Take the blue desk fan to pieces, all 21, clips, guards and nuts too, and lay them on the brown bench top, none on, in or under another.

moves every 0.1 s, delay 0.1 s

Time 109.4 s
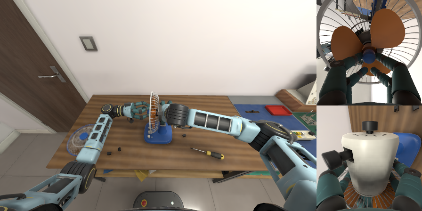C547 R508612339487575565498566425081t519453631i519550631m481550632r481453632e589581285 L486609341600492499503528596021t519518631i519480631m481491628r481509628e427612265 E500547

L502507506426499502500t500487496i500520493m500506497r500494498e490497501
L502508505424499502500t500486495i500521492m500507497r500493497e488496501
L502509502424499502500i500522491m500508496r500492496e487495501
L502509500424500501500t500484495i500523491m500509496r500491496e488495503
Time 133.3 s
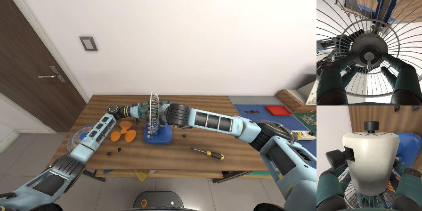C547 R508611338487574565497566425081t519454631i519551631m481551631r481453631e589581285 L495609341600492501502531595056t518536631i519464631m481465631r481536631e418608267 E500547

Ri499439482m498440483r498557482 Lt500488500i500512500m500512500r500488500
Ri499439482m498440483r499557482 Lt500488500i500512500m500512500r500488500
Ri499439482m498440483r499557482 Lt500501500i500501500r500494500
Ri499439482m498440483r499557482 Lt500495499i500508499m500509498r500491498
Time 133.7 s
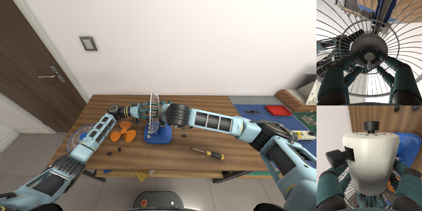C547 R508611338487575565497566425081t519454631i519551631m481551631r481453631e589581285 L495609341600492501502531595038t519527631i519473631m481475632r481526632e418608267 E500547

Ri499439482m498440483r499557482 Lt500480493i500529488m500528487r500471487
Ri499439482m498440483r499557482 Lt500466485i500546474m500543472r500457472
Ri499439482m498440483r499557482 Lt500465482i500548468m500539470r500461470
Ri499439482m498440483r499557482 L502500500489500500500t500467484i500547471m500527481r500473481e497497504
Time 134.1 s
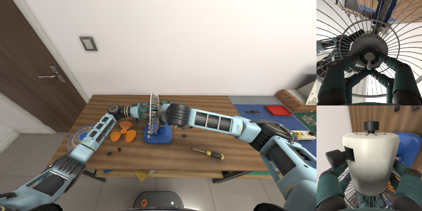C547 R508611338487575565498566425081t519454631i519551631m481551631r481453631e589581285 L495609341600492500502531595033t519525630i519476631m481495625r481505625e418608267 E500547

Ri499439482m498439483r499557482 L501502503467500501500t500470487i500543475m500523485r500477485
Ri499439482m498439483r499557482 L501504505445500501500t500472489i500541478m500521487r500480488
Ri499439482m498439483r499557482 L501506506431500502500t500474490i500539480m500519488r500481489e488491506
Ri499439482m499439483r499557482 L501508505425500501500t500476491i500537482m500517490r500483490e487489507
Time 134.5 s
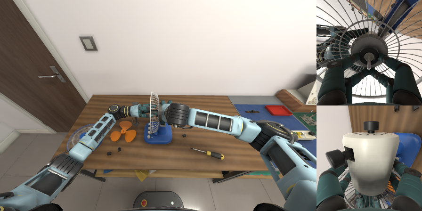C547 R508611338487575565498566425081t519454631i519551631m481551631r481453631e589580285 L495610342600493503502565576032t518524630i519475631m481495625r481506625e416606268 E500547

Ri499439482m499439483r499557482 L501509503424500502500t500477492i500535484m500515491r500484491e486487508
Ri499439482m499439483r499557482 L501510501424499502500i500534485m500514492r500486492e488487508
Ri499439482m499439483r499557482 L501510498424499502500t500478493i500533486m500513493r500486493e488486508
Ri499439482m499439483r499557482 L501510496424499502500t500479493r500487493e489486509
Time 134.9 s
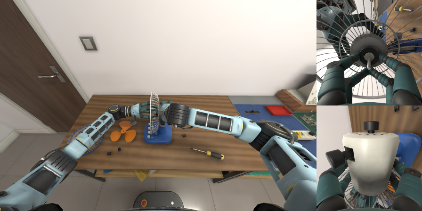C547 R508611338487575565498566425081t519454631i519551631m481551631r481453631e589580285 L495613344600500506500600499033t518524630i519475631m481495626r481506626e411603270 E500547

Ri499439482m499439483r499557482 L501509494425500501500i500532486m500512493e490485509
Ri499439482m499439483r499557482 L501508492425500501500t501480493i500531487m500511494r500489494e491485510
Ri499439482m499439483r499557482 L500506490425500501500t501480494i500530488e493487509
Ri499439482m499439483r499557482 L500504489424500502500m500510495r500490495e496491507
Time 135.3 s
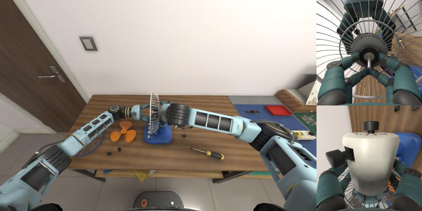C547 R508611338487575565498566425081t519454631i519551631m481551631r481453631e589580285 L495616342600506504499572431033t518524630i519475631m481495626r481506626e407598273 E500547

Ri499439482m499439483r499557482 L500502488424500502500t500481494i500529488e499495504
Ri499439482m499439483r499557482 L501499487425500502500e501497503
Ri499439482m499439483r499557482 L501497487425500502500i500528489m500509495r500491495e502500502
Ri499439482m499439483r499557482 L501495488425500501500e504502501
